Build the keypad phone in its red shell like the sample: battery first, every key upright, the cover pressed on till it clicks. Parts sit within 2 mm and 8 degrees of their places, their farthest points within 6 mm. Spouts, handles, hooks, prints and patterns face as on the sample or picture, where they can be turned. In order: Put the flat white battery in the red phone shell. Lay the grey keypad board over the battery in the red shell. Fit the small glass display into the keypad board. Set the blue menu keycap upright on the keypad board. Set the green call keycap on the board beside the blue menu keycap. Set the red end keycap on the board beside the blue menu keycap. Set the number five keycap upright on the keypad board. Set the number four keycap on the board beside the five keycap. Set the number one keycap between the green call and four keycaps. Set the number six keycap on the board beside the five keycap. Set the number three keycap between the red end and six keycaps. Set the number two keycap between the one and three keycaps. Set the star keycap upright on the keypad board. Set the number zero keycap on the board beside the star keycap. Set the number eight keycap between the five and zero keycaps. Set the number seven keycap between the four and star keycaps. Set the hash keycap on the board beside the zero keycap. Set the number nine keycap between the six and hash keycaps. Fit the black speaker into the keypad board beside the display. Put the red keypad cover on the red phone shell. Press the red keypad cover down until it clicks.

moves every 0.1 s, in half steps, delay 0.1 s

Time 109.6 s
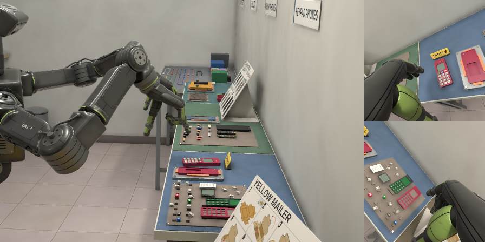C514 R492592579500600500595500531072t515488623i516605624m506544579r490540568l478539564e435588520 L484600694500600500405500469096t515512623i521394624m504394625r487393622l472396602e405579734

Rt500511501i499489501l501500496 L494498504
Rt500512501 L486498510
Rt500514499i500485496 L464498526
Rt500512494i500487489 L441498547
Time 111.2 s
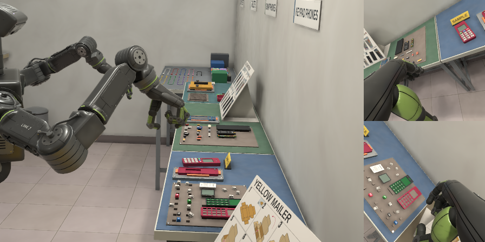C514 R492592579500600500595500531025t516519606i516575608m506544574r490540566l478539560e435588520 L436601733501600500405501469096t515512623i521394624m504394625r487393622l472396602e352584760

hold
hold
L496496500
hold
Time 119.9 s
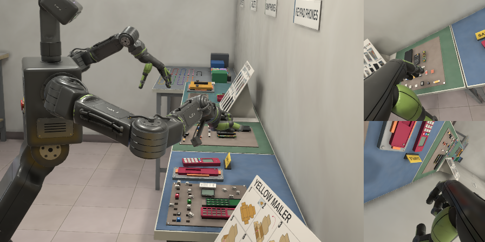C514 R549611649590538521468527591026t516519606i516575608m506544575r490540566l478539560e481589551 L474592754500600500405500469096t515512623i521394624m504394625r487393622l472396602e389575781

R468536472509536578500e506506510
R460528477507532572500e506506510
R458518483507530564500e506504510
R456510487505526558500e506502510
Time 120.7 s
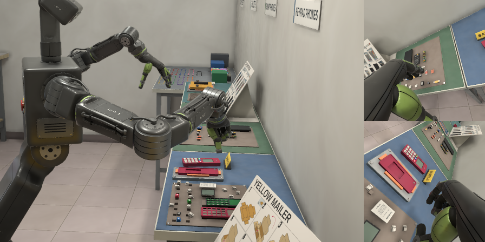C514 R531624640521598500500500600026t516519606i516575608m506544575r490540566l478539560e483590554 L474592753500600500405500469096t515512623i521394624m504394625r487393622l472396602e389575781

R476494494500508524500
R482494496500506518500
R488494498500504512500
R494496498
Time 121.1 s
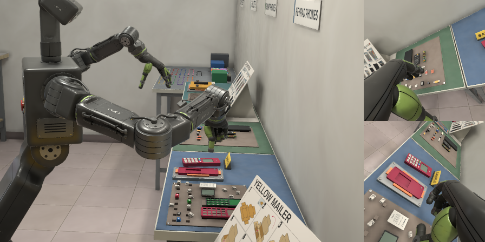C514 R525623639501600500508500600026t516519606i516575608m506544575r490540566l478539560e484590555 L474592753500600500405500469096t515512623i521394624m504394625r487393622l472396602e389575781

hold
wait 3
R500500498
hold
hold
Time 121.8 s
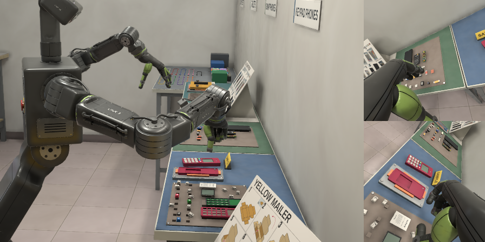C514 R525623638500600500508500600026t516519606i516575608m506544575r490540566l478539560e484590555 L474592753500600500405500469096t515512623i521394624m504394625r487393622l472396602e389575781

hold
R498500504
R500506510502500500500
R500520508
R498534502
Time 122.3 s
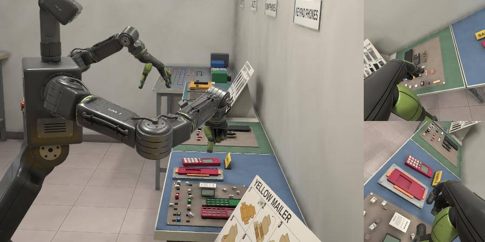C514 R525624640500600501508499600026t516519606i516575608m506544575r490540566l478539560e484591556 L474592753500600500405500469096t515512623i521394624m504394625r487393622l472396602e389575781

R498544498
R498550498
R498552498
R498554500
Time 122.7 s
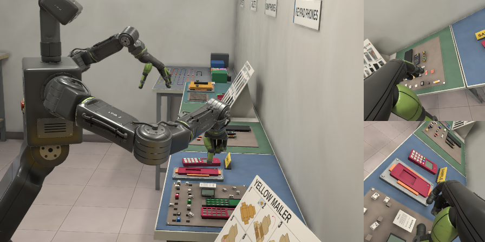C514 R525635640500600501508499600026t516519606i516575608m506544575r490540566l478539560e483594555 L474592753500600500405500469096t515512623i521394624m504394625r487393622l472396602e389575781

R498554500
R496552498
R498548498
R498544498
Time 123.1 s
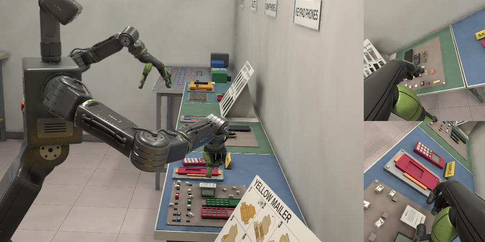C514 R525646640499600501508499600026t516519606i516575608m506544575r490540566l478539560e482599556 L474592754500600500405500469096t515512623i521394624m504394625r487393622l472396602e389575781

R498530498
R498514498
R498504500
hold
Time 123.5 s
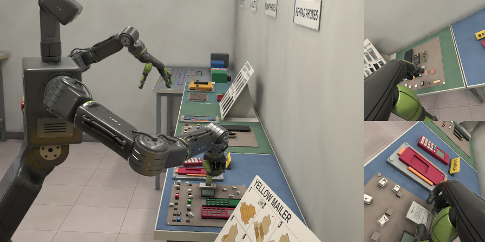C514 R525652640500600501508499600026t516519606i516575608m506544575r490540566l478539560e481602556 L474592753500600500405500469096t515512623i521394624m504394625r487393622l472396602e389575781

hold
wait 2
R498504498
R498508498
R498512498
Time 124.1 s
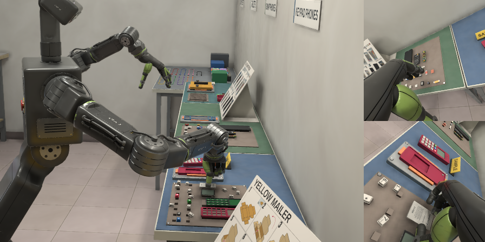C514 R525653640500600501508499600026t516519606i516575608m506544575r490540566l478539560e481602556 L474592754500600500405500469096t515512623i521394624m504394625r487393622l472396602e389575781

R500510498
R500506498
hold
hold
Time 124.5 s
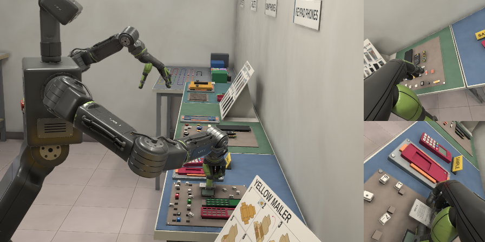C514 R525655640500600501508499600026t516519606i516575608m506544575r490540566l478539560e480603557 L474592753500600500405500469096t515512623i521394624m504394625r487393622l472396602e389575781

Rt501504500i501495500
hold
Ri501495500
Rt500502500i500495500
Ri500495500
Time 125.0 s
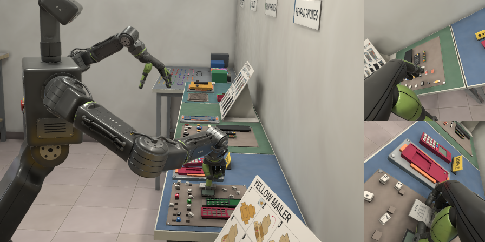C514 R525655640500600501508499600020t517522606i517570608m506544575r490540566l478539560e480603557 L474592753500600500405500469096t515512623i521394624m504394625r487393622l472396602e389575781

Rt499497500i500499500
Rt500500499i501498498m500500498r500500499l501500499
Rt500503499i501497498m500500497r500500497l501500497
Rt501505499i501495498m500500497
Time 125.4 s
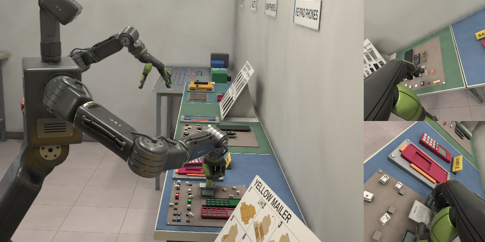C514 R525655640500600501508499600020t517521606i517568608m506544574r490540566l478539559e480603557 L474592754500600500405500469096t515512623i521394624m504394625r487393622l472396602e389575781

Rt500505499m500500497r500500497
Ri501494499m500500497r500500497l501501497
Rm500500497
Rm500500497r500500497
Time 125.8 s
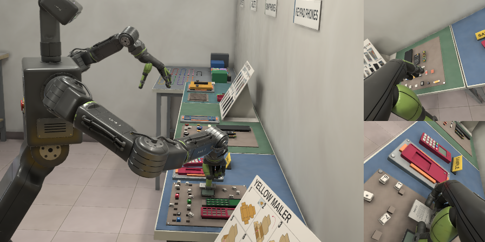C514 R525655640500600501508499600019t517522607i518569608m506544570r490540562l479539556e480603557 L474592753500600500405500469096t515512623i521394624m504394625r487393622l472396602e389575781

R498498500m500500497r500501497l500500498
R498492500
R498482500m500500497r500501497l500500498
R498466498
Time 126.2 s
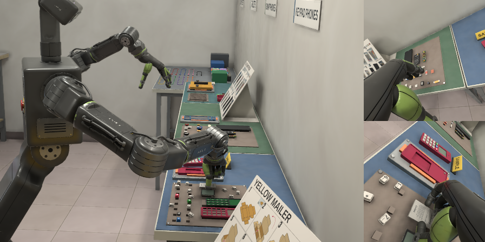C514 R525655640500600501508499600019t517523607i518569608m506544567r490540559l479540553e480603557 L474592753500600500405500469096t515512623i521394624m504394625r487393622l472396602e390575781

R498454500m500500497r500501498l500501498
R492460516
R485476538500498500500
R473490568500496500500i500493497m500501499r499502499l500501500
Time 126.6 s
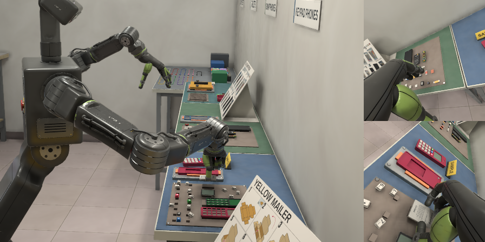C514 R525647641500600501508499600019t517523607i518569609m506544563r490541556l478541551e481601557 L474592753500600500405500469096t515512623i521394624m504394625r487393622l472396602e389575781

R465496592e527508556
R461498603500496498500e529508566
R461498599e525510568
R467506576e517512558
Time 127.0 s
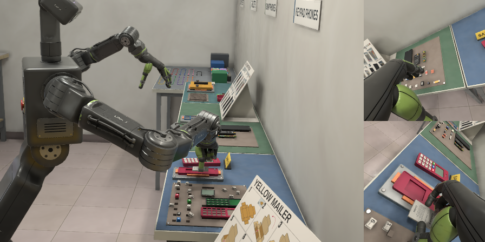C514 R518646659500600501505499600019t517523607i517569608m506545563r490543556l478542551e487602568 L474592754500600500405500469096t515512623i521394624m504394625r487393622l472396602e389575781

R479514550502498500500
R488524524
R496526504
R498516496
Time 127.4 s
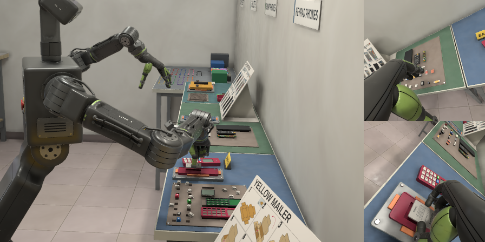C514 R514649672500600501504499600019t517523607i517569608m506545562r490543556l478542551e489605577 L474592754501600500405500469096t515512623i521394624m504394625r487393622l472396602e389575781

hold
hold
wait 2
R500500498
R500502498500500502500
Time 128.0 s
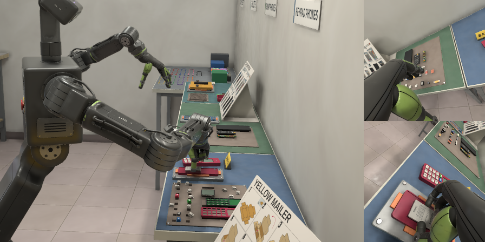C514 R513652672500600501504499600019t517523607i517569608m506545562r490543556l478542551e489606577 L474592754500600500405500469096t515512623i521394624m504394625r487393622l472396602e389575781

R500504500502500506500
R500504500502498508500t498503498
R498504500502498506500
R498502498502500504500
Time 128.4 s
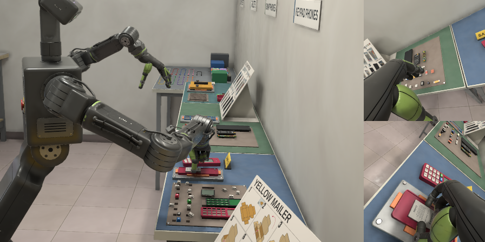C514 R514653672496600502503498600019t517523607i517569608m506545562r490543556l478542551e488607578 L474592754500600500405500469096t515512623i521394624m504394625r487393622l472396602e389575781

hold
R500498498500500500500
hold
hold
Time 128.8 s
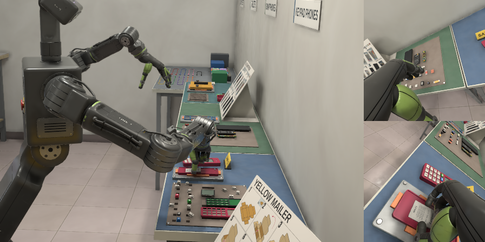C514 R514653672495600503503498600019t516523607i517569608m506545562r490543556l478542551e488607578 L474592754500600500405500469096t515512623i521394624m504394625r487393622l472396602e389575781

hold
R500498500500502500500
R500498500500506500500
R500498500
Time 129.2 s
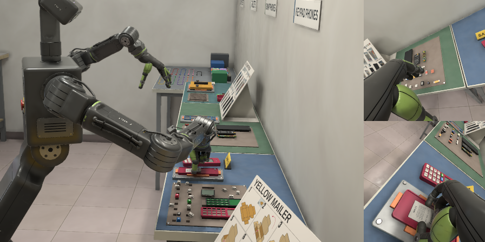C514 R514653672495600502504498600019t516523607i517569608m506545562r490543556l478542551e488607578 L474592754500600500405500469096t515512623i521394624m504394625r487393622l472396602e389575781

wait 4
R498498500
R498498502
R496498502
hold
R496498502
hold
hold
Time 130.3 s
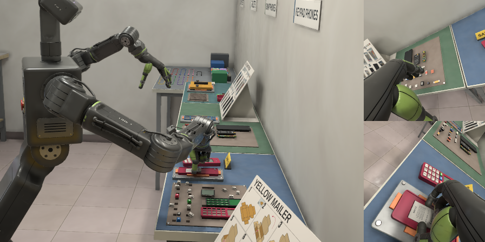C514 R514653672495600502506498600019t516522607i517569608m506545562r490543556l478542551e488607578 L474592753500600500405500469096t515512623i521394624m504394625r487393622l472396602e389575781

hold
hold
R494498502
hold
R494498504
R494498504500498500500
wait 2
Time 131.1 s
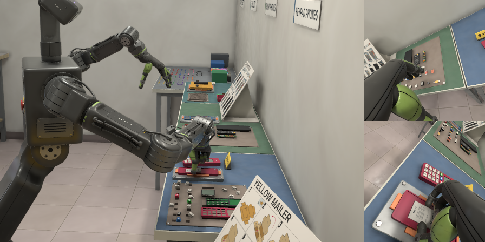C514 R514653672495600502506498600019t516522607i517568608m506545562r490543556l478542551e488607578 L474592753500600500405500469096t515512623i521394624m504394625r487393622l472396602e389575781

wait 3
Rt500502499i501497499
Rt500501500i500499500
Rt500498500i500502500
Rt499496500i499504500
hold
R496500500
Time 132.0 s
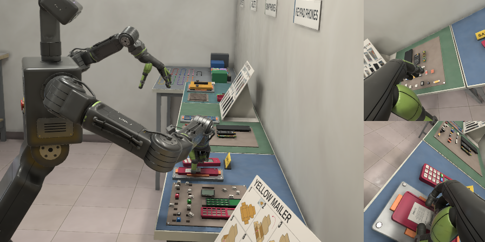C514 R513653673495600502505498600023t515519608i517570608m506545562r490543556l478542551e488607579 L474592754500600500405500469096t515512623i521394624m504394625r487393622l472396602e389575781

Ri500502500
hold
Ri500502501
Rt501499500i500502501
hold
Ri499502501
hold
R500496498
R500490498i499502501
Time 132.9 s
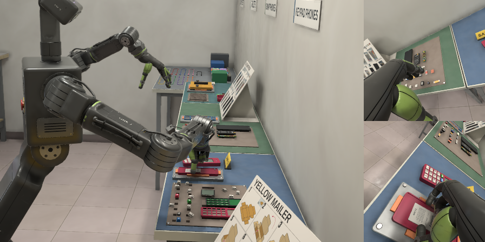C514 R513653673495600502505498600026t515518607i517572608m506545562r490543556l478542551e488607579 L474592754500600500405500469096t515512623i521394624m504394625r487393622l472396602e389575781

R500488498t502513499i501488500m500498512r500497510l501497508
R500490496500500496500t502513499i502487499
R500494494i502487499
R502498494500498496500t501506499m500501503r500500503
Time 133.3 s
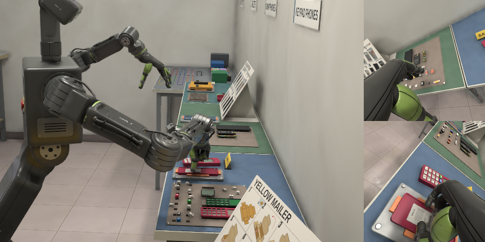C514 R513652673496600502505498600012t517526607i517565609m506543571r490540563l479539557e489607578 L474592754500600500405500469096t515512623i521394624m504394625r487393622l472396602e389575781

R502498494498498494500t500504500
R502498494498500494500t500504500
R500498496500500496500t499496500i500498499
Rt500498499i501496498m500500498r500501498l500501499
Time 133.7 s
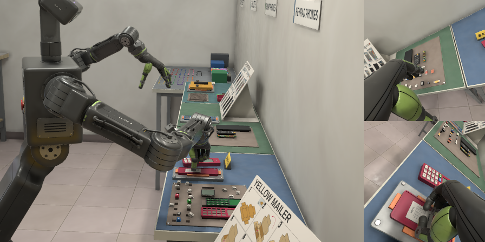C514 R514652672499600501505499600003t518533607i518559608m506543574r490540566l479539559e489606578 L474592754500600500405500469096t515512623i521394624m504394625r487393622l472396602e389575781

Rt500501500i500499500m500500501r500500501l500500501
Rt501503499i500499499m500500499r501500500l500501500
Rt500505498i500497499m500500497r500500498l501501498
Rt500500499i500501500m500500501r500500501l501500500
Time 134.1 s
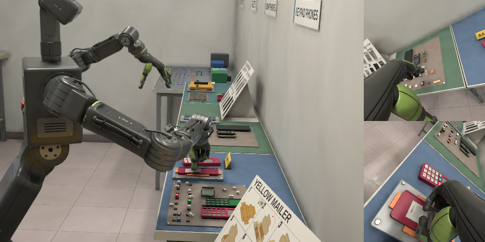C514 R514652672500600501504499600002t518534606i519557607m506543573r490540566l478539559e489606577 L474592754500600500405500469096t515512623i521394624m504394625r487393622l472396602e389575781

Rt500502500i500499500m500500501r500500499l501500500
Rt500500502i499503502r500500502l500500501
Rm500500501l500500501
Ri500502501
hold
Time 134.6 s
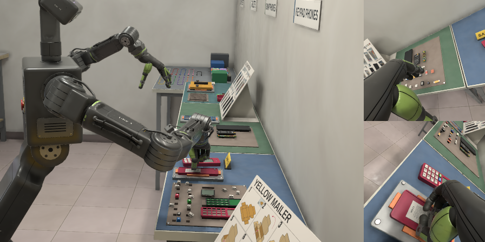C514 R514652672500600501504499600001t518535607i518558608m506543574r490540566l479539559e489606577 L474592754500600500405500469096t515512623i521394624m504394625r487393622l472396602e389575781

hold
R498500496
R498504496
R498508498
R500512498
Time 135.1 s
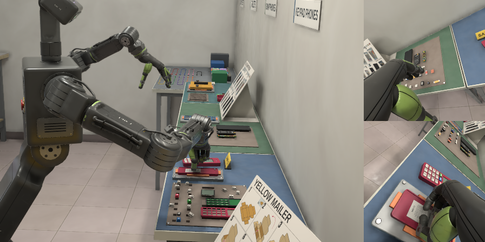C514 R514653672500600501504499600001t518535607i519559608m506543574r490540566l479539560e488606577 L474592754500600500405500469096t515512623i521394624m504394625r487393622l472396602e389575781

R500512498
R498514496
R498518496i499500500
R498520496
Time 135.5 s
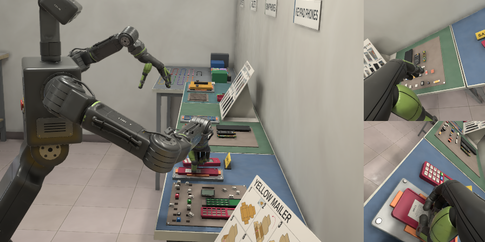C514 R514654672500600502504498600000t518535606i519558607m506543574r490540566l479539560e488607577 L474592754501600500405500469096t515512623i521394624m504394625r487393622l472396602e389575781

R498522494i499501501
hold
hold
Rt500502500i500499501m500500499r500500499l500500499
Rt500504499i500497500m500500497r500500497l500500497
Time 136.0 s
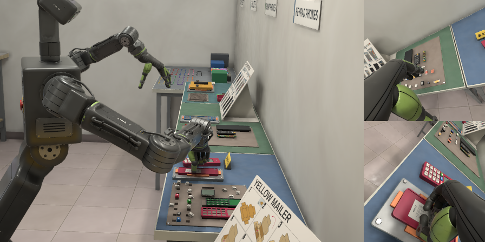C514 R514654672500600503504497600000t517535605i519558606m506543574r490540566l479539560e488608577 L474592754501600500405500469096t515512623i521394624m504394625r487393622l472396602e390575781

hold
Ri500498500m500500497r500500497l501500497
Rm500500497r500500497l501501498
Rt500496502i499504503m500500502r500500502l500500502
Rm500500502r500500502l500499503
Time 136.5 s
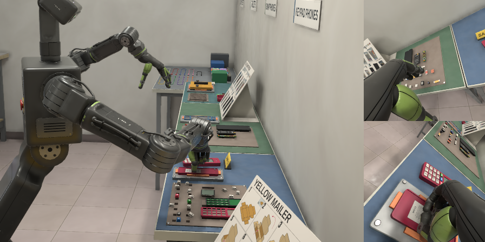C514 R514654673501600504504496600000t517539604i519555605m506543570r490540562l479540556e488608577 L474592754501600500405500469096t515512623i521394624m504394625r487393622l472396602e390575781

R498516490t500493502i498508504
R498510492t500493502i498508504m500500502r500500502l500500502
R498496494t500489503i498511503
R498474494t500490502i498512503
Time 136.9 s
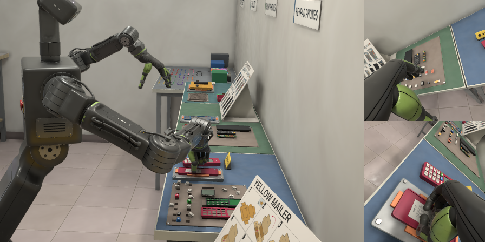C514 R514654672500600502504498600002t517534606i518559607m506543573r490540565l479539559e488608577 L474592753501600500405500469096t515512623i521394624m504394625r487393622l472396602e390575781

R502460490t500494501
R506462480t500500499i500501500
R513478452t500503499i501496499
R525488422t500503499e487484446
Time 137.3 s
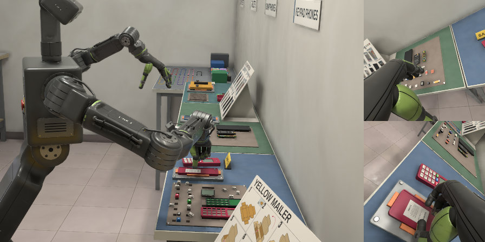C514 R515649670500600501504499600015t517526607i517569609m506543574r490540566l479539560e489605576 L475592754500600500405500469096t515512623i521394624m504394625r487393622l472396602e389575781

R537496401t500502500i500496499e481482436
R541498393500502500500e477484436
R540500389e473486438
R538500391e471488444
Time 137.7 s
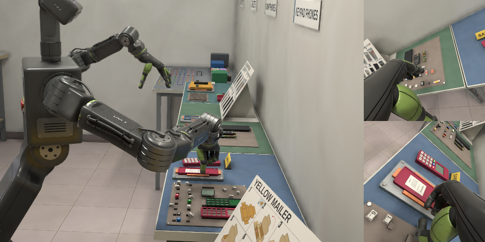C514 R522647651500600501505499600009t517529606i517564608m506543574r490540566l479539560e485602562 L474592753501600500405500469096t515512623i521394624m504394625r487393622l472396602e389575781

R538498391500502500500e473486452
R538498391e475486458
R538498391e480486466
R539498395e484488474
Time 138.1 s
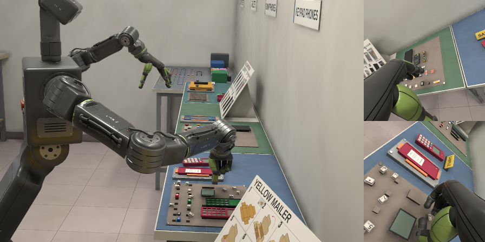C514 R531647628501600501506499600009t517530607i518564608m506543574r490540566l479539560e478599551 L474592753501600500405500469096t515512623i521394624m504394625r487393622l472396602e389575781

R531504412
R521516436500502500500
R510524466
R504526488
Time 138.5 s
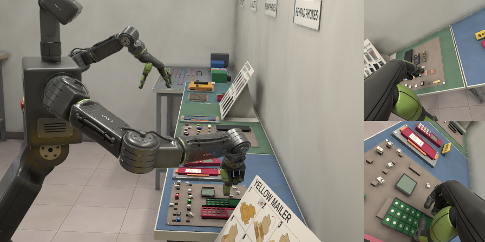C514 R538649609501600501507499600009t517530607i518564608m506543574r490540566l479539560e475597547 L474592753500600500405500469096t515512623i521394624m504394625r487393622l472396602e389575781

R500520498498500500500
R498508500
hold
hold
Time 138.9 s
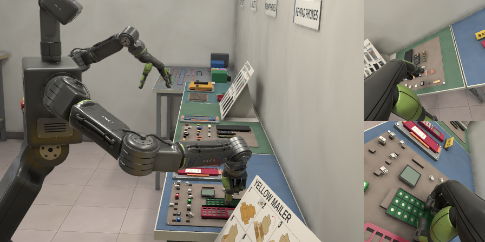C514 R539654607500600501507499600009t517530607i518564608m506543574r490540566l479539560e475599547 L474592753500600500405500469096t515512623i521394624m504394625r487393622l472396602e389575781

hold
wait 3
R498498502
hold
hold
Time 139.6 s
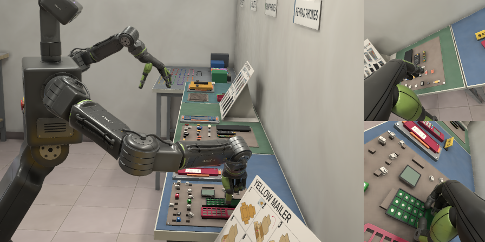C514 R539653607500600501507499600009t517530607i518564608m506543574r490540566l479539560e475599547 L474592753500600500405500469096t515512623i521394624m504394625r487393622l472396602e389575781

R498496500
hold
R498498500
R498502500
R498506500
R498508498
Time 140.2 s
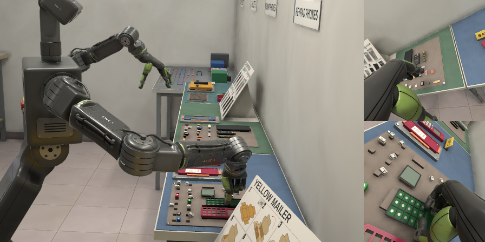C514 R539654608501600501507499600009t517530607i518564608m506543574r490540566l479539560e475599547 L474592753500600500405500469096t515512623i521394624m504394625r487393622l472396602e389575781

R498508498
hold
hold
Rt500503500i501495500
hold
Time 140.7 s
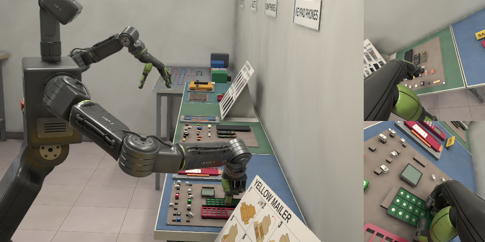C514 R539655607501600501507499600009t517530607i518564608m506543574r490540566l479539560e475599548 L474592753500600500405500469096t515512623i521394624m504394625r487393622l472396602e389575781

Ri501495500
Rt500498499i500499499
Rt500501498i500497498m500500499r500500499l500500499
Rt501504497i501496497m500500497r500500497l501500497
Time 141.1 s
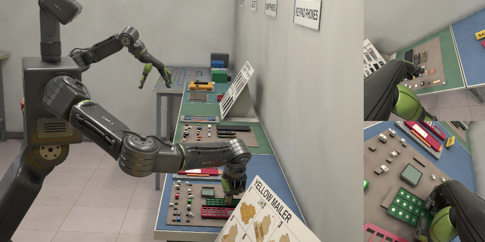C514 R539655607500600501507499600006t517531607i518560608m506543574r490540566l479539560e475599548 L474592753500600500405500469096t515512623i521394624m504394625r487393622l472396602e389575781

hold
Ri501495498m500500497r500500497
Rt500504498m500500497r500500497l501500497
Rm500500497
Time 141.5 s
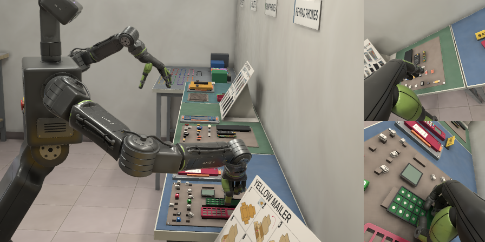C514 R539655607500600501507499600005t518532606i519561608m506543571r490540563l479539557e475599548 L474592753500600500405500469096t515512623i521394624m504394625r487393622l472396602e389575781

Rm500500497r500500497
Rm500500497r500500497l500500498
R498490500
R498478500m500500497r499501497l500500498
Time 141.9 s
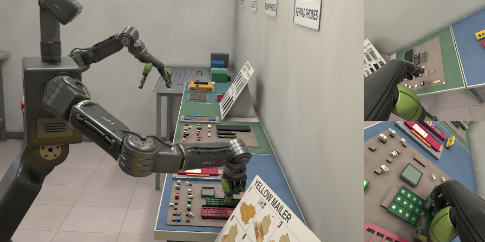C514 R539655607500600501507499600005t518532607i518561608m507543567r491540560l479539554e475599548 L474592753500600500405500469096t515512623i521394624m504394625r487393622l472396602e389575781

R498462500
R496452506
R488462528t499503498m500501498r500501499l500501499
R479482554
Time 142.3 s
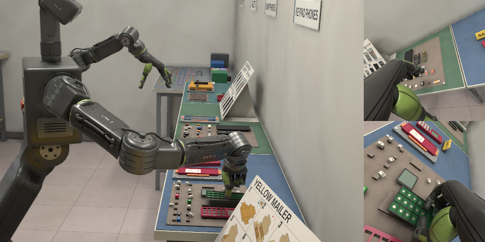C514 R538649608501600501507499600005t518532607i518561608m507543564r490540557l479539552e475597547 L474592753500600500405500469096t515512623i521394624m504394625r487393622l472396602e389575781

R471494584e518502522
R465496606500502500500m500501499r500502499l500501499
R460496617
R458498617500502500500
